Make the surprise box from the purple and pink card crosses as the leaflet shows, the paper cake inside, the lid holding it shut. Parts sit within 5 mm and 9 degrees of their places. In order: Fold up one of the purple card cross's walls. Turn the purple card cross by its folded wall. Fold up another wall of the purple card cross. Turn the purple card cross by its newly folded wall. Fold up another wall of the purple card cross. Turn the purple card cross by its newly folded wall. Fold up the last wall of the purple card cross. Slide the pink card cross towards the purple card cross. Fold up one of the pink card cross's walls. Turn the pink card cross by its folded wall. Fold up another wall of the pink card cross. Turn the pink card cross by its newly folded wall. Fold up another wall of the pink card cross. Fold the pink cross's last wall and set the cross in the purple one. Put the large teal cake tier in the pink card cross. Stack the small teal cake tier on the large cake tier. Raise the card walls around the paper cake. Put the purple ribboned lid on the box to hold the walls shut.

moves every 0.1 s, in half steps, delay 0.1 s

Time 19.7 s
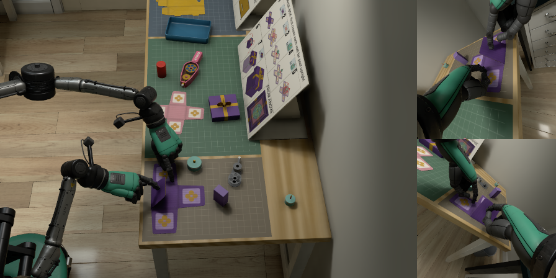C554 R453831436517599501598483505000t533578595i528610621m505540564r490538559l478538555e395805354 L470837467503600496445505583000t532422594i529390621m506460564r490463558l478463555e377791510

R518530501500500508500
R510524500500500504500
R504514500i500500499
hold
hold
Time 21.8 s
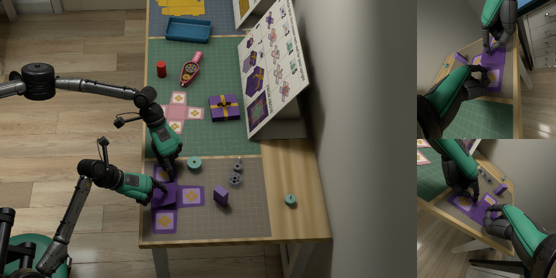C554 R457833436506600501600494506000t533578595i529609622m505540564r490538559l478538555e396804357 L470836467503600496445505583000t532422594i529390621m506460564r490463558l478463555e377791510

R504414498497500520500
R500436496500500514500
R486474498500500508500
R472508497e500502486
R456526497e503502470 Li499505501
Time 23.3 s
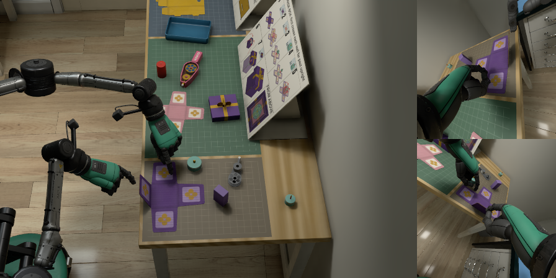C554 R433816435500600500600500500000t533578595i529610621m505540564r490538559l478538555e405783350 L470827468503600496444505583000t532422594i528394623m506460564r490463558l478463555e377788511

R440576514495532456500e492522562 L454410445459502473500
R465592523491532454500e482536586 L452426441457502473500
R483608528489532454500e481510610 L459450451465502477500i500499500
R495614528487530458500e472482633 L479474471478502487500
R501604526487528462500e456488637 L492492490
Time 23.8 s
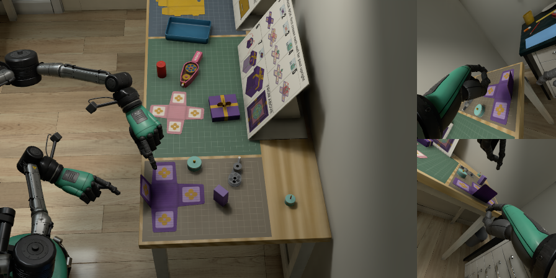C554 R423839440539591488588460474000t533578595i529610621m505540564r490538559l478538555e403786368 L460808455523591467450541576000t532422594i529390622m506460564r490463558l478463555e364789521

R503580522489522470500e447516605
R504556516495514480500e454538559
R504528506498506492500e475530521
R500510500
hold
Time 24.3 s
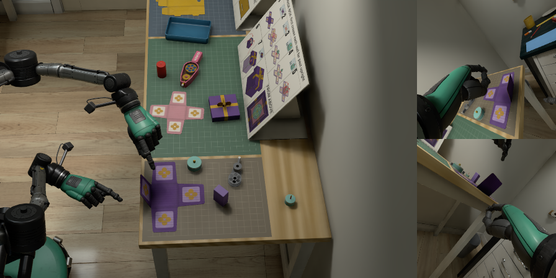C554 R424854444553581476574441466000t533578595i529610621m505540564r490538559l478538555e392790390 L460808455523591465450542576000t532422594i529390622m506460564r490463558l478463555e363789522

R498500500500500500500
R500500500
hold
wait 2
Lt500502502
Lt499516516i498501501m499501512r500500501
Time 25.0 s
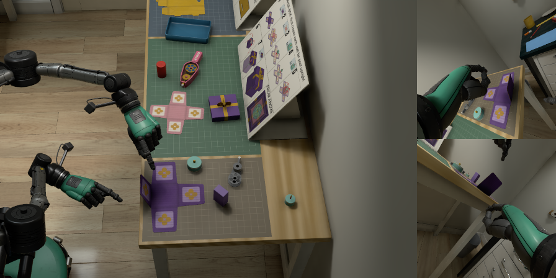C554 R424854444553581476574441466000t533578595i529610621m505540564r490538559l478538555e392790390 L460808455523591465450542576000t532422595i529390622m506460564r490463558l478463555e363789522

Lt493547531i496503502m499489540r500499503l500500501
Lt488573527i496504502m500458556l501500501
Lt487565513i497503502m501436544r500498505l501500502
Lt489546498m501446519r500499504l501499504
Lt493523495m501472502
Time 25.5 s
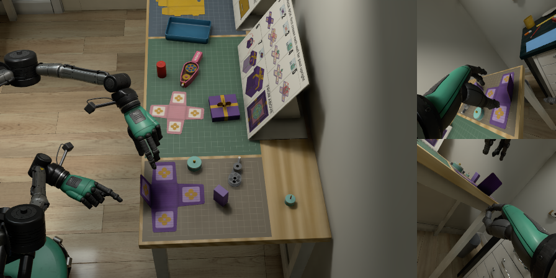C554 R424854444553581476574441466000t533578595i529610621m505540564r490538559l478538555e392790390 L460808455523591465450542576080t520497627i524393624m506411626r490461563l479463557e363789522

Lm501490499l500499502
Lr500499501
L494506494500488500500t500491501i500509501m500506500r500499501
L482516484502466500500t500484501i500514501m500512500r500499501
L473520473500450500500t500484501i500514500m500512500
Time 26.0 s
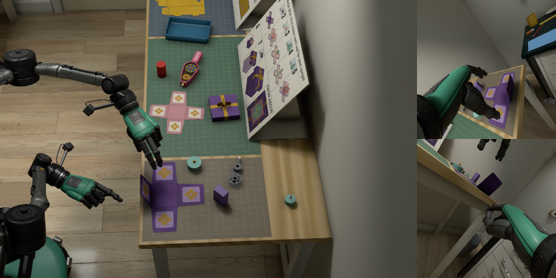C554 R424854444553581476574442466000t533578595i529610621m505540564r490538559l478538555e392790390 L460809454525591467445542573093t515507624i524400625m506398625r490460565l478461560e362789522

L473516467500448498500t500487500i500512500m500512500
L479512465498450498500t500487500i500513500m500512500
L487512464500446500500t500486500i500513500m500512500
L491512462500440500500t500488500i500512500m500512500
L493508460500436498500t500490500i500512500m500512500
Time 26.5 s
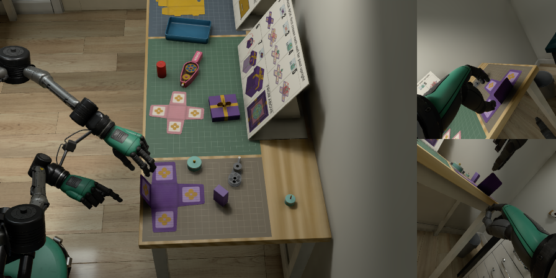C554 R424854444553581476574441466000t533578595i529610621m505540564r490538559l478538555e392790390 L454813446537591482418541540049t515484624i524422625m506418625r490460566l479461560e356789525

L493506458500436498500t500492500i500505500m500512500
L493504462500442498500t500498500i500505500m500505500
L495504472500456498500t500498500m500505500
L497502482500472500500i500501500m500501500
L498502492502486500500t500491498i499504499m500505498r500500499l500499499
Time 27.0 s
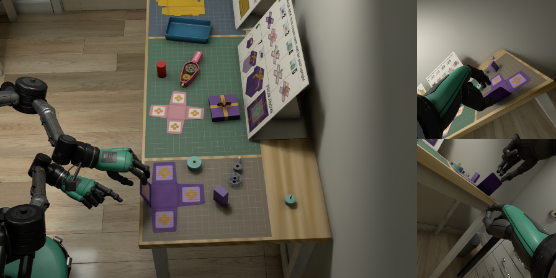C554 R424854444553581476574442466000t533578595i529610621m505540564r490538559l478538555e392790390 L453815437543590500410543498029t515476624i524432625m506431625r490460566l479461560e366805509

L500500498502496500500t500498500i500501500m500502500r500500501l500499500
Lt500494498i500504499m500504499r500500499l501500499
Lt500503501i500499501m500499501r500500501l501500501
hold
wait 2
L506506504t500498500i500503500m500502500
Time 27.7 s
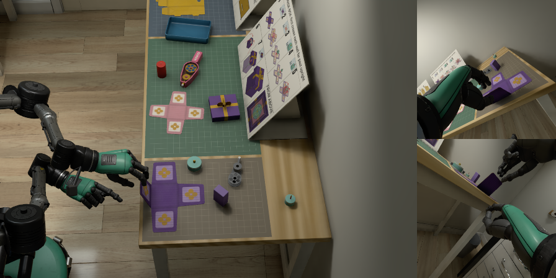C554 R424854444553581476574441466000t533578595i529610621m505540564r490538559l478538555e392790390 L453815437543590502410543495025t515473624i523433626m506433625r490460566l479461560e368807506

L510514508t500497499i500503499r500500499
L510522506t501490498i500506499m500504499r500500498l500500498
L506524502t500498500i500502500m500501500r500500499l500500499
L502520500t500495499i500503499m500503499r500500499l500500499
L502514500t499504501i500498500m500499500r500500501l500500501
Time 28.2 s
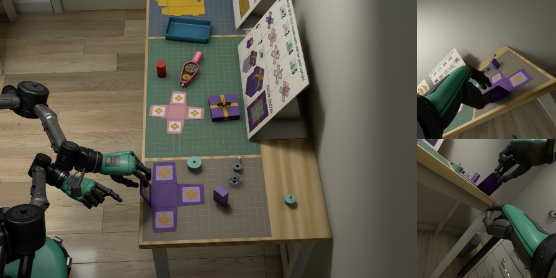C554 R424854444553581476574441466000t533578595i529610621m505540564r490538559l478538555e392790390 L455819438543590502410543495015t516467623i523438625m506436625r490460565l479461559e367808506

L502508500
L500502500
hold
Lt500498500i500502500m500502500
Lt500495500i500504500m500504500
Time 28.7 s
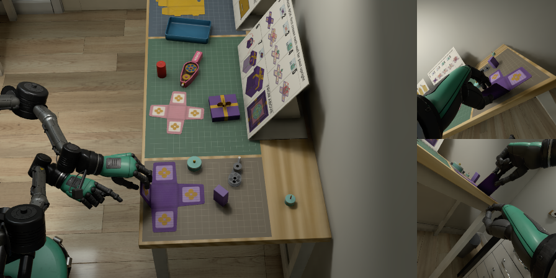C554 R424854444553581476574441466000t533578595i529610621m505540564r490538559l478538555e392790390 L455821438542590502410543495020t515470624i523436625m506435625r490460566l479461560e366808506

hold
Lt500496500i500504500m500504500
Lt500496500i500504500m500504500
Li500504500m500504500
Lt500496500i500504500m500504500
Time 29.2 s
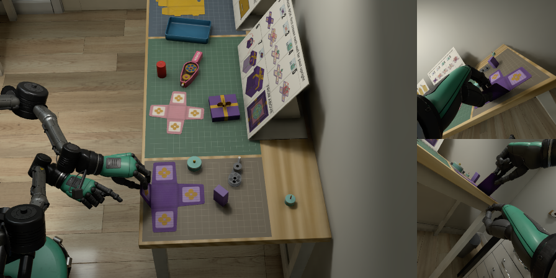C554 R424854444553581476574441466000t533578595i529610621m505540564r490538559l478538555e392790390 L455821438542590502410543495007t515464624i524442625m506442625r490460566l479461560e366808506

Lt500496500i500504500m500504500
Lt500496500i500505500m500504500
Lt500496500m500504500
Lt501493497i499503498m500503498
Lt503478490i497509495m499509495r500500497l500500498
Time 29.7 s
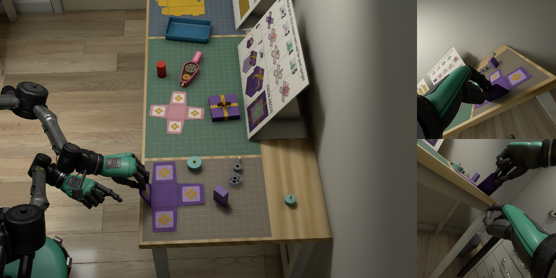C554 R424854444553581476574441466000t533578595i529610621m505540564r490538559l478538555e392790390 L455821438543590502410543495000t515461625i524447626m507447625r490460566l479461560e366808506

Lt505465480i496516491m498515490l501500497
Lt505464479i496518491m498516490r500500497
Li497519491m498517490r500500497l501499497
Lt505466480r500500497
Lr500500497l500500498
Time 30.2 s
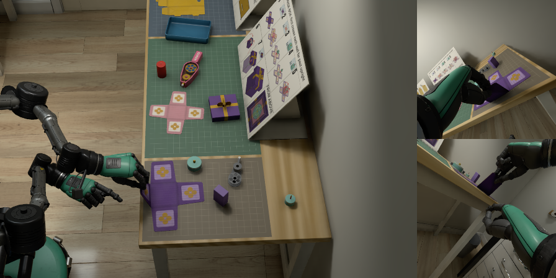C554 R424854444553581476574441466000t533578595i529610621m505540564r490538559l478538555e392790390 L455821438542590502410543495000t515457623i523447625m506447624r490460562l479460556e366808506

Lr500500497l500500498
hold
L500498500500502500500t505469483i497517492m499515491r500499498l500499498
R498500498 L498496506500514500500t504474487i497514494m499512493r500499498l500499498
R496498494500498500500e504490498 L498494514500528500500t503477489i499513494m499511494
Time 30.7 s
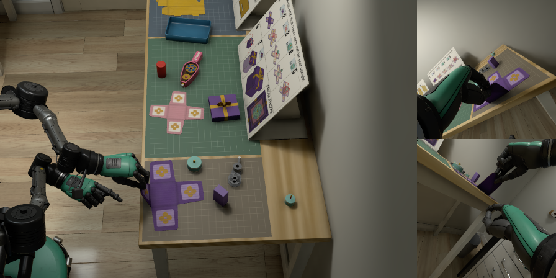C554 R424854444553581476574442466000t533578595i529610621m505540564r490538559l478538555e392790390 L455821438542591502410543496000t514457623i519446625m506448624r490459558l479459552e366808506

R494498490498494500500e510486494 L497496524500548502500t503480491m500509495r499499499l500499499
R496498484498492500500e514486486 L499498530500564502500t502482492i500513495m501508496
R497500480500492500500 L503498530500566500500t502483493i500511496m501507497r500499499
R497498478500492500500 L507496528498560500500t502484493i499510496r500498499
R497500478500490500500 L509498524498556502500i499508496m501507496
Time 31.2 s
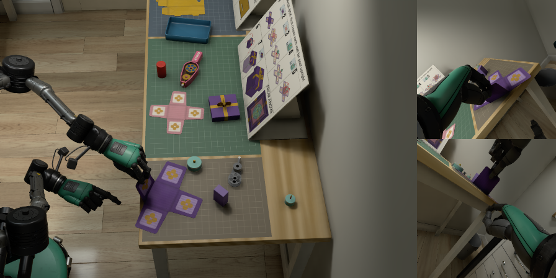C554 R423854441555581479575441471000t533578595i529610621m505540564r490538559l478538555e395787387 L455820444538591483418542539000t515458624i523447625m505447625r490458556l478458551e357795521

R497500478500490500500e515502470 L513498522498550500500t501485494
R497500480500490500500e513506466 L515498518498546500500i498507497m500507496e514484500
R495500478500490502500e513506464 L518498514500546500500e520510487
R495500472500488500500e515506456 L518498510500548500500t501486494
R495500468500486500500e515508450 L516500508498546500500
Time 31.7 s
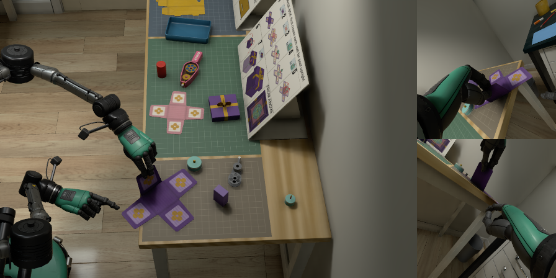C554 R422854435556581484578441478000t533578595i529610621m505540564r490538559l478538555e399787379 L458820448527591468442542570000t515458623i523447625m507447625r490457556l478458551e359787524

R495500468500484500500e513510446 L514502504498538500500
R495498470500486500500e511508448 L510504502500526500500
R495500470500486500500e509504452 L504502502500512500500
R495500474500488500500e507500458
R497498478500490500500e505500464
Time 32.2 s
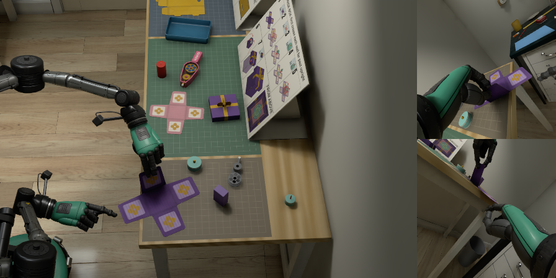C554 R421854427558581492580441489000t533578595i529610621m505540564r490538559l478538555e402789366 L461821449518591462461542581000t515459623i523447625m507447624r490457556l478458551e367791518

R497500482500492500500e503502470
R498500488500494500500e501506476
R498500494500496500500e499508482
Re496510488
hold
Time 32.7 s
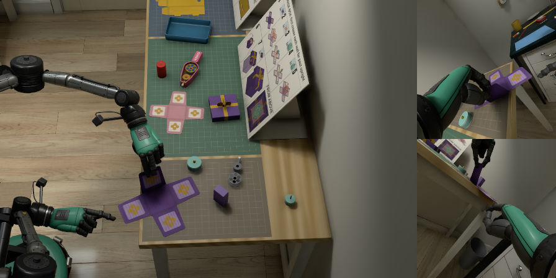C554 R421854424559581495581441494000t533578595i529610621m505540564r490538559l478538555e403790359 L460821449518591462460542581000t515459623i523447625m507447624r490457556l478458551e367791518

hold
R522498511500496500500e496512486
R543496521500494500500e493520476
R545492519500494500500e493520476
R532484515502494500500e495514478
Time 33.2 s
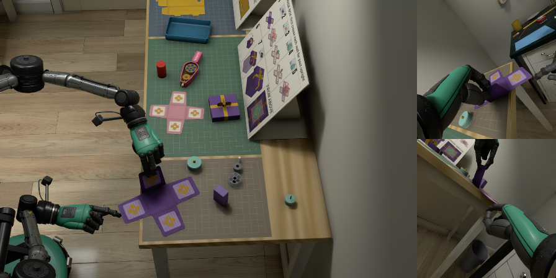C554 R425854426559581496581441495000t533578595i529610621m505540564r490538559l478538555e402793355 L460821449518591462460542581000t515459623i523447625m507447624r490457556l478458551e367791518

R516468508502494500500e497508476
R504454504e497504472
R504446500500496504500e499498470
R508444498500492508500
R520442495500482512500
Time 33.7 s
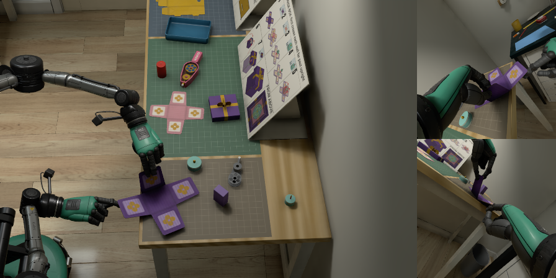C554 R430844428557582499582443499000t533578595i529610621m505540564r490538559l478538555e401795349 L460821449518591462460542581000t515459623i523447625m507447624r490457556l478458551e367791518

R532440493499474518500
R544442493497468524500
R554450494495464530500e502432430
R562464496493460534500e500432440
R568476500491460534500e499442458
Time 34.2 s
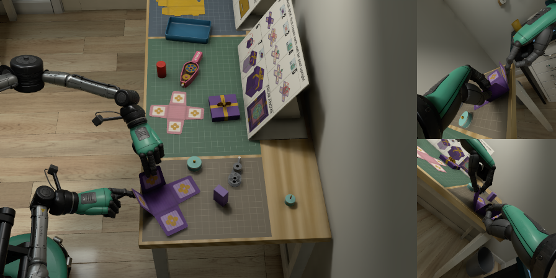C554 R440830427537592509589462524000t533578595i529610622m505540564r490538559l478538555e403781333 L460821449518591462460542581000t515459623i523447625m507447624r490457556l478458551e367791518

R566494506491470532500e504460490
R560506512491482528500e509474518
R546520515491492520500e511490532
R534526515494498514500e509500534
R520528509496500510500
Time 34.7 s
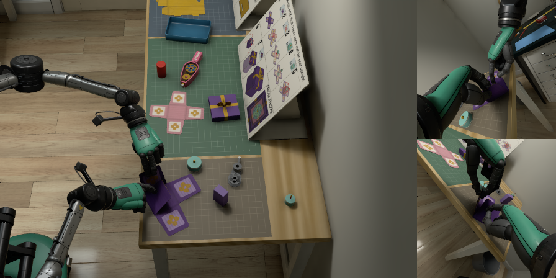C554 R454832429512599506589487544000t533578595i529610622m505540564r490538559l478538555e405771332 L461821450518591462460542581000t515459623i523447625m507447624r490457556l478458551e367791518

R510524502
R502518500 Lt500486495i499507497
R500512500500502500500
R500508500
hold
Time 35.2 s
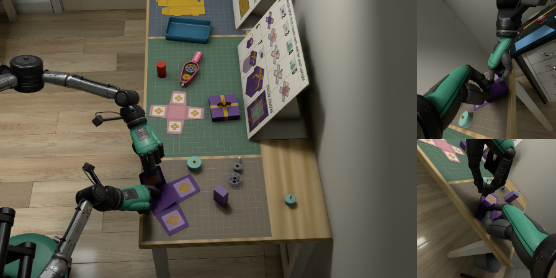C554 R456836430509599505589489544000t533578595i529610621m505540564r490538559l478538555e405773335 L460821449518591462460542581000t515459624i523447625m507447624r490457556l478458551e367791518

R502508498498500502500
R500508498
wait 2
R502484498496500508500
R504458498494500514500
R506424500490502518500
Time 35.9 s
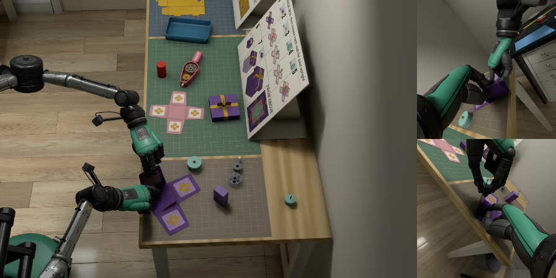C554 R456835430508600504589491544000t533578595i529610621m505540564r490538559l478538555e405773335 L460821449518591462460542581000t515459624i523447625m507447624r490457556l478458551e367791518

R504408500489500520500e509444522
R502414500492500518500
R500438498494500512500
R486476492496500508500
R472506485
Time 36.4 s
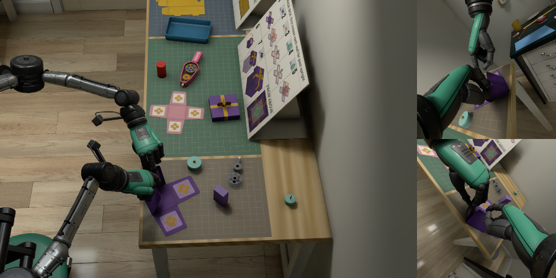C554 R456816430494600497590507544000t533578595i529610621m505540564r490538559l478538555e407762339 L460821449518591462460542581000t515459624i523447625m507447624r490457556l478458551e367791518

R459522479
R451522475
R445516474e489500462
R445508474e489496466 Lt501490496i499505498m499505498
R459498481 Lt500496499i500502499m500502499
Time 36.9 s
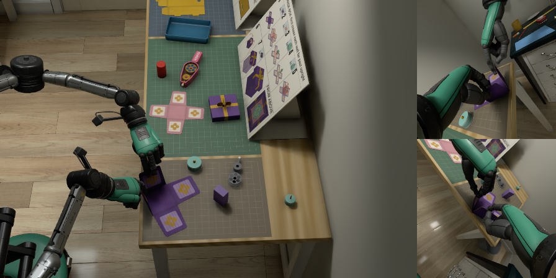C554 R446819424492600496590508544000t533578595i529610621m505540564r490538559l478538555e405763331 L460821449518591462460542581000t515459624i523447625m507447624r490457556l478458551e367791518

R476486489 Lt500501500i500499500m500499500
R490468496 Lt500501500i500499500
R488462496500502498500 Lt500502500i500498500m500498500
R456490487504510486500 Lt500502500i500497500m500498500
R425528476511520470500 L498494502t500506500i500494500m500494500r500501501l500501501
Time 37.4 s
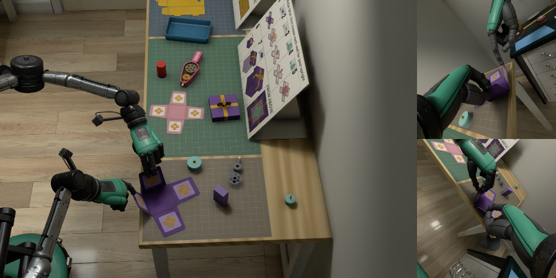C554 R439814421493600497590508543000t533578595i529610621m505540564r490538559l478538555e404761327 L461821449518591462460542581001t515461624i523445625m507445625r490457556l478458551e367791518

R417560478513528460500e493534482 L496478508t500511500i500489500m500489500r500501502l500500503
R430574488513532456500e507550518 L492464512t500510500r500502506l500501504
R456592505511532454500e518572559 L486464510500488500500r500501504
R474602517509532454500e520588587 L478474497500476500500t500503500r500503504l501502505
R485586520505526462500e512576586 L474482487500464500500m500499500r500501505l501502503
